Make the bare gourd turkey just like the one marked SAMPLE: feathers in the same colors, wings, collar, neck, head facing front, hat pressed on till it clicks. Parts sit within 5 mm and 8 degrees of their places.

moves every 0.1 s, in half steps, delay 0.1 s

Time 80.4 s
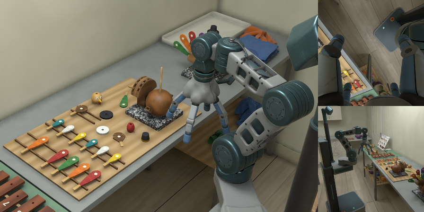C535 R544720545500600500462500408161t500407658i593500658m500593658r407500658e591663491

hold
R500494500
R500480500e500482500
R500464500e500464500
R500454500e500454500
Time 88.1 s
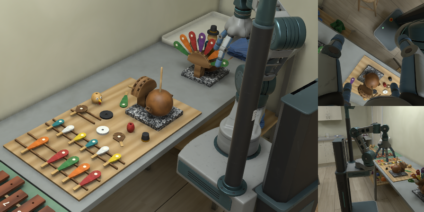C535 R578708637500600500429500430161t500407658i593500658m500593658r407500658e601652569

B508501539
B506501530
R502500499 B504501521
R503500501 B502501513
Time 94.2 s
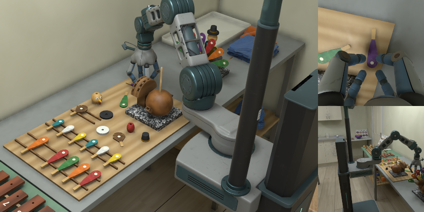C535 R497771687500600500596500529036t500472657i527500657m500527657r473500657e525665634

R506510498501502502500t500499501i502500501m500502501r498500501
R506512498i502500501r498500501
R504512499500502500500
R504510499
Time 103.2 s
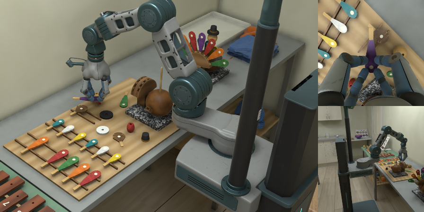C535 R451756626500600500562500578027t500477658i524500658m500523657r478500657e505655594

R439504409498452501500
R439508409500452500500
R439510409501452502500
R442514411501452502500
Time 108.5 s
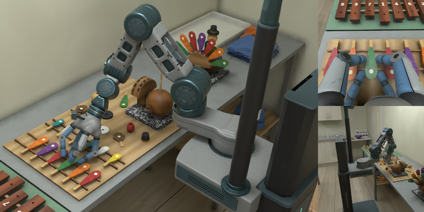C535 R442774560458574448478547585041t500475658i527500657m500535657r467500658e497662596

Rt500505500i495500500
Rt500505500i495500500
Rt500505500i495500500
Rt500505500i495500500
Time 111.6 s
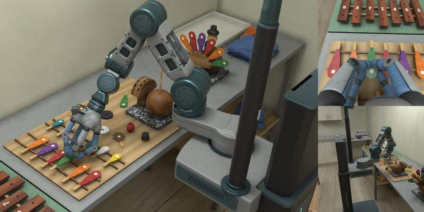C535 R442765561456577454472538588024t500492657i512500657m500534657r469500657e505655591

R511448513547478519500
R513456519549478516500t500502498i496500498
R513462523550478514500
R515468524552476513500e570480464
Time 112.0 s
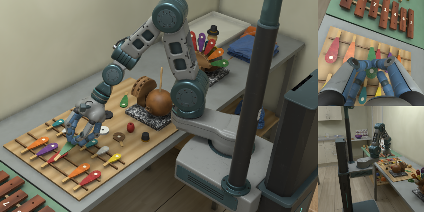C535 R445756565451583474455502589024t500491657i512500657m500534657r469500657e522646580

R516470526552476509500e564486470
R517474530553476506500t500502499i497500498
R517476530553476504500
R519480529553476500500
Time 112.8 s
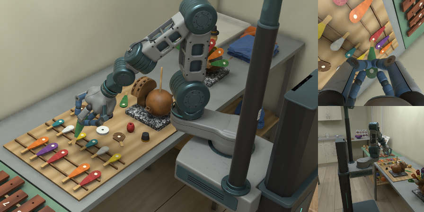C535 R453746579449584520429446545024t500491657i513500657m500534657r470500657e538644576

R519486534551478488500e484500497
R521488535552480485500e479502490
R521490535551480481500i497500498e472504482
R521490535550480480500e470504477
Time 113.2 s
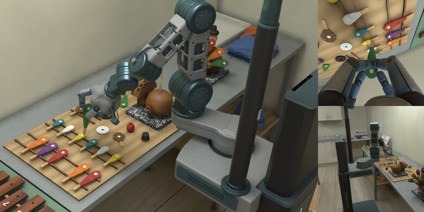C535 R457743587452577542418444511024t500491657i513500657m500534657r470500657e534644575

R523492539549482478500t500501499e467506474
R523494539551484475500i498500499e464510471
R523496539548484474500e462514467
R524498538547486470500e466516466
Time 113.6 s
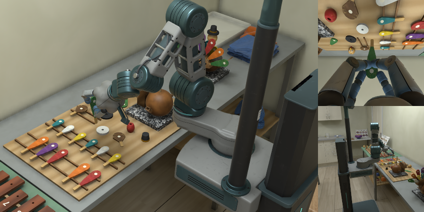C535 R461741594457568560411457485024t500491656i513500656m500534657r470500657e530645571

R525498540546488468500e465524464
R525500540545488466500e467526463
R526502542545490465500e467530463
R528504543543492465500e465538462
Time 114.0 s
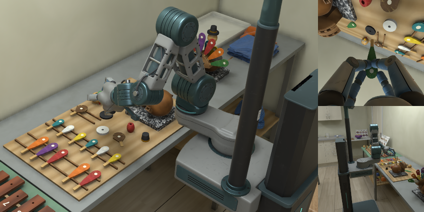C535 R467741605466552578407492465024t500491656i513500656m500534657r470500657e521651562

R531506544542494463500e465544464
R531510544541498460500e465550468
R534516547538500458500e459558468
R534520547534500464500e462556471
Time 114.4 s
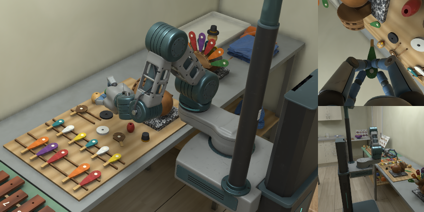C535 R474742615476535591411529465025t500491656i513500656m500534657r470500657e513662555

R530518540522500477500e476542486
R524516530510500488500
hold
R503502503
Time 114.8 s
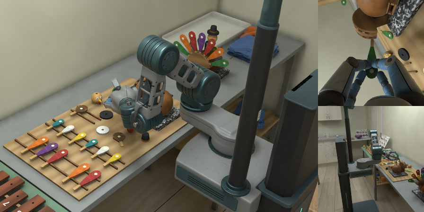C535 R479745621479527594415543469025t500491656i513500656m500534657r470500657e510668553

Re508504504
hold
hold
hold
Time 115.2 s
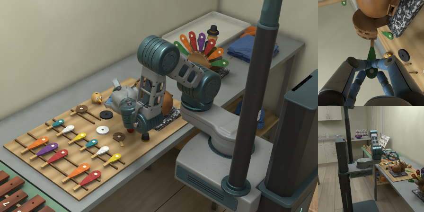C535 R479745621480528594415543469025t500491656i513500656m500534657r470500657e510668553

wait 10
R503500503502500499500
R507498506503498497500
R507500506503498497500
R507502506501498497500
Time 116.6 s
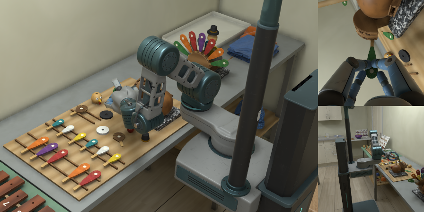C535 R480745622479527594416544469025t500491656i513500656m500534657r470500657e510668553

R504502505
R505502507
R505504507
R507504506
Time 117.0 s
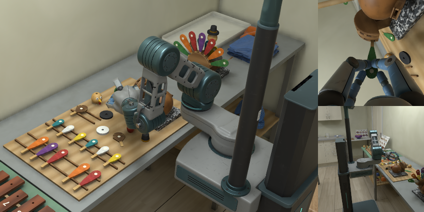C535 R481746623479526594417545468025t500491656i513500656m500534657r470500657e511669553

R507504506
R507504506
R505504507
R505504507
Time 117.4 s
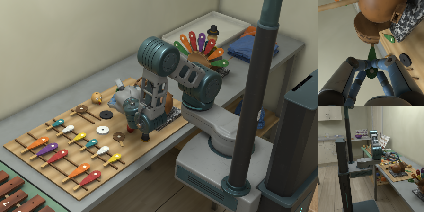C535 R482747624479526594416545469025t500491656i513500656m500534657r470500657e511669553

R507504508
R507504508
R507504508
R507504508
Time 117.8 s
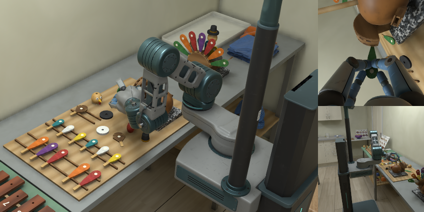C535 R483748626478526594417545468025t500491656i513500656m500535657r470500657e511670553

hold
Re529512528
R501500504
R504500505
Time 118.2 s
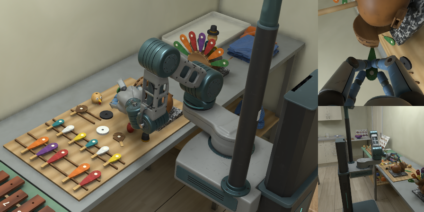C535 R484748626479526594417545469026t500491656i513500656m500536657r469500657e514671557

hold
hold
hold
hold
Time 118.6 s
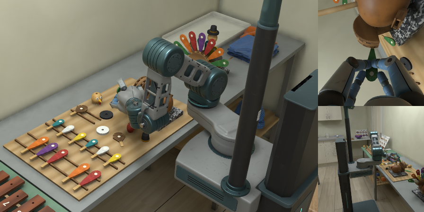C535 R484748627479526594417545468026t500491656i513500656m500536657r469500657e514671557

hold
hold
R503500503
R504502505
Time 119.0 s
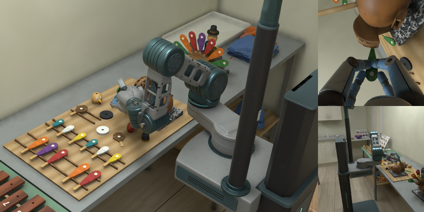C535 R484748627479526594417545468026t500491656i513500656m500536657r469500657e514671557

R507502506501500497500
R507504508
hold
hold
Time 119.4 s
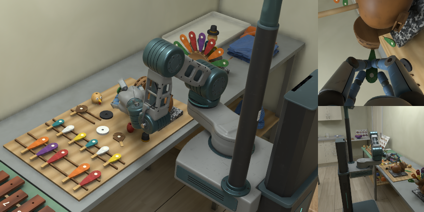C535 R485749628479526594417546469027t500491656i513500656m500537657r468500658e514672557

hold
hold
hold
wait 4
R496496495
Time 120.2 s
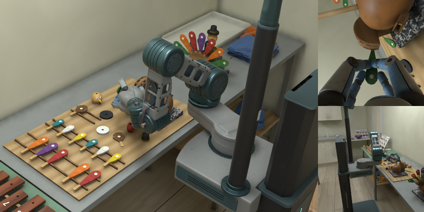C535 R485749628479526594417546469027t500491656i513500656m500536657r469500657e514672557

R491492488
R488492485
R489492487
R489492487
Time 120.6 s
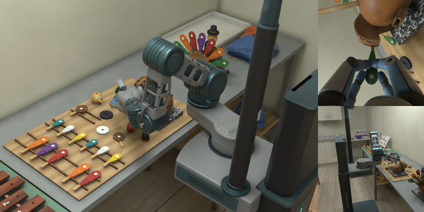C535 R483747625479526594417546469027t500491656i513500656m500536657r469500657e514671556

R490492489
R493496492
hold
hold
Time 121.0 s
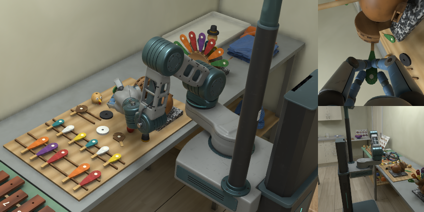C535 R481746624479526594417546469026t500491656i513500656m500536657r469500657e514670556

hold
hold
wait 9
R503500501499500498500
R503502503499496498500
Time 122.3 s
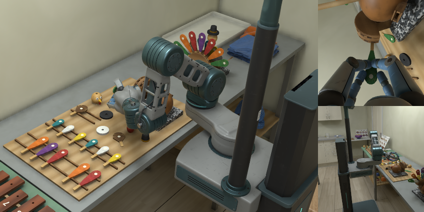C535 R481746624479526594417547469025t500491656i513500656m500535657r470500657e514670556

R505502507501496497500
R507504506
R507504506
R504502505
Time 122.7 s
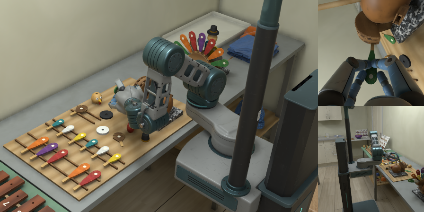C535 R482747625478526594418548467025t500491656i513500656m500534657r471500657e514671556

R505502507
R505504507
R507504506
R507504506
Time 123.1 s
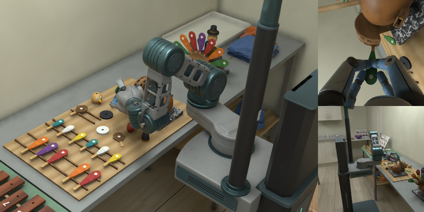C535 R483747626478526594418548467025t500491656i513500656m500534657r471500657e514671556

R505504507
R505504509
R507504508
R507504506
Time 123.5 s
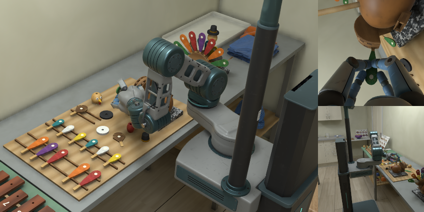C535 R485748628478526594418548467025t500491656i513500656m500535657r470500657e514671557

R505504507e512504509
R505504509e511506513
R507502506e511502507
R503502503
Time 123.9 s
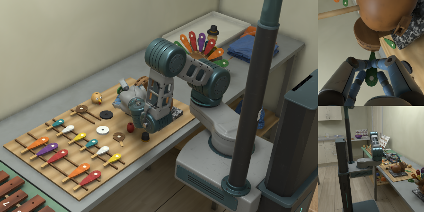C535 R486749629478526594418548467025t500491656i513500656m500535657r470500657e516672559

hold
hold
hold
hold
hold
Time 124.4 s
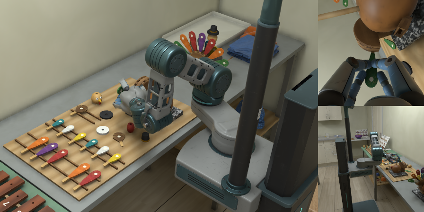C535 R486749629478526594418548467025t500491656i513500656m500535657r470500657e516673559

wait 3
R501500502
R503500503499500498500
R505502507501500497500
R505502507
R503502503502500499500
hold
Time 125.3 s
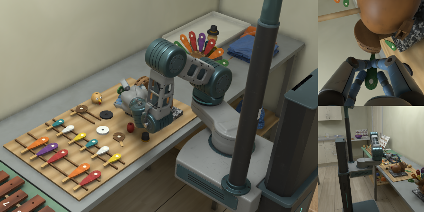C535 R487750630478526594419549468025t500491656i513500656m500535657r470500657e516673559

R501500502
hold
hold
hold
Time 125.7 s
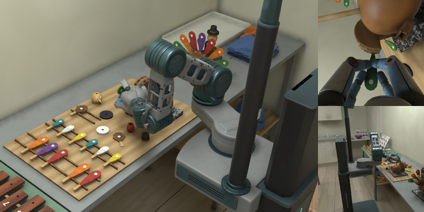C535 R487750630478525594419549468025t500491656i513500656m500534657r470500657e516673559

hold
R500500500
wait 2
R496498495
R492494490
R488492485
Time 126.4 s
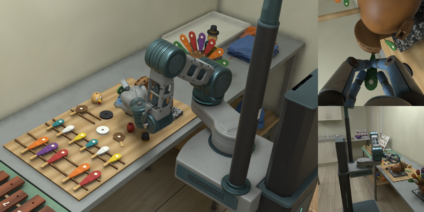C535 R486749629478525594419549468025t500491656i513500656m500534657r470500657e516673558

R488492485
R489492487
R489492487
R492494490
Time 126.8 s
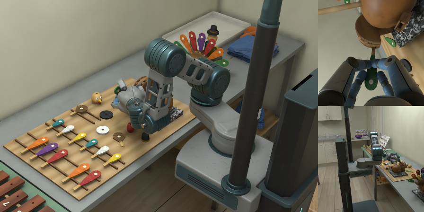C535 R484747626478526594419549468025t500491656i513500656m500534657r470500657e515672557

hold
hold
hold
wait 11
R501502504504502499500
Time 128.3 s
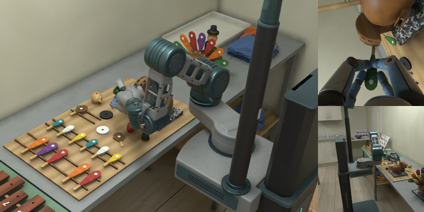C535 R483747626478525594419549468025t500491656i513500656m500534657r470500657e515672557

R503504508506504498500
R505504507
R504504505
R506502504
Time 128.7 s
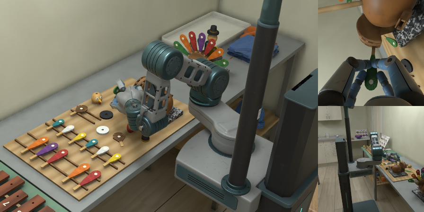C535 R484748627480523595419551471025t500491656i513500656m500534657r470500657e514674556

R505502507
R505504507
R507504508
R507504506
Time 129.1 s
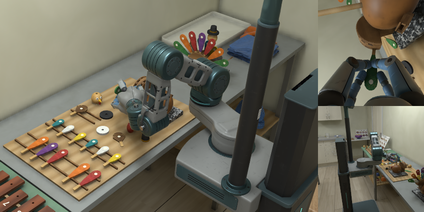C535 R485749628480523595419551470025t500491656i513500656m500534657r470500657e514674557

R505504507
R505504507
R507504508
R507504508
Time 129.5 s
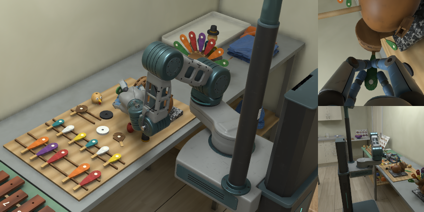C535 R486749630480523595419551470025t500491656i513500656m500534657r470500657e514675557

R505504507
R505504507
R507504506
hold
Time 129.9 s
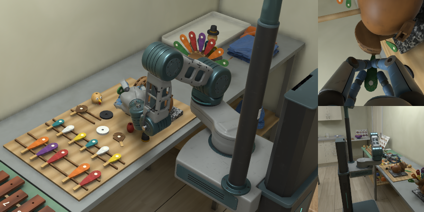C535 R487750631480523595419551470024t500491656i513500656m500534657r471500657e514675558

hold
hold
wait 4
R501500502
R501500504
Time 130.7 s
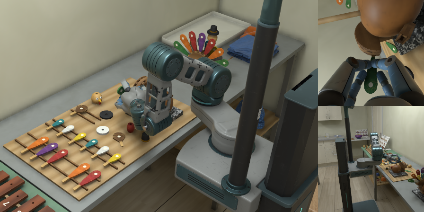C535 R487750631480523595419551470024t500491656i513500656m500534657r471500657e514675558

R504502505501502497500
R505502507
R502502506501500497500
hold
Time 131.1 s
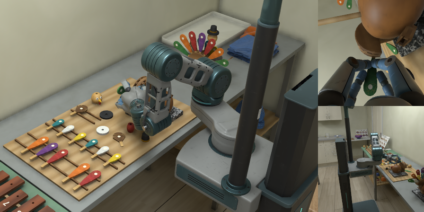C535 R488751633481523595420552471023t500491656i513500656m500533656r472500657e513676558

hold
hold
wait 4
R495496493
R491494488
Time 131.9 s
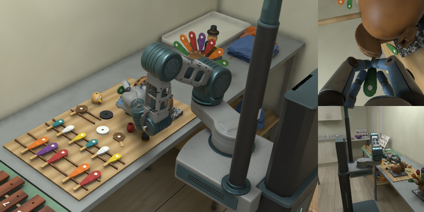C535 R488751632481523595420552471023t500491656i513500656m500533656r472500657e513676558

R488492485
R488492485
R488492485
R489492487
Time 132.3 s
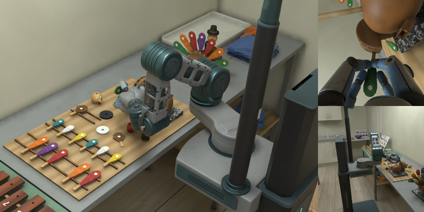C535 R485749629481523595420552471023t500491656i513500656m500533656r472500657e513675557

R493494492
hold
hold
hold
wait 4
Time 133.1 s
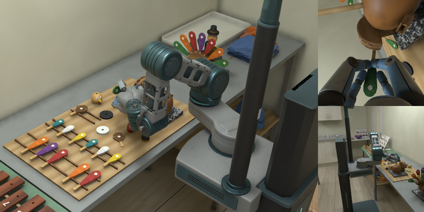C535 R485748628481523595420552471023t500491656i513500656m500533656r472500657e513674556

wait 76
R500502500504500499500
R503504501506500500500
R503506503
R507506506
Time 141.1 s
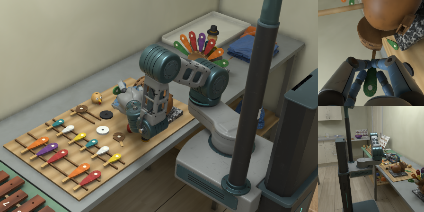C535 R485749628481520596420553473023t500491656i513500656m500533656r472500657e512677555

R507504508
R507504506
R505504507
R505504507
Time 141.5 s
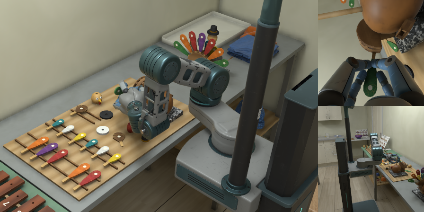C535 R486750630481520596420553473023t500491656i513500656m500533656r472500657e512677555

R505504507
R507504506
R507504506
R507504508
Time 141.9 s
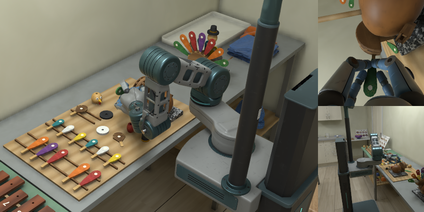C535 R487751631481520596420553473023t500491656i513500656m500533656r472500657e512678556

R505504509
R505502507
R503502503
hold
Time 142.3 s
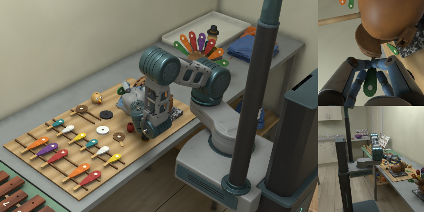C535 R488751633481520596420553473023t500491656i513500656m500533656r472500657e512679556

hold
R501500502
hold
hold
hold
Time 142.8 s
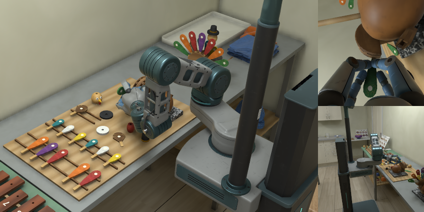C535 R488751633481520596420553473023t500491656i513500656m500532656r472500657e512679556

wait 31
Rt500493501i506500500m500499500r499500500
Rt500477502i521500502m500503501r493500501
Rt500469501i530500501m500506501r490500501
R502498493t500474500m500506501r490500501
R503496484t500486499i514500499r494500500
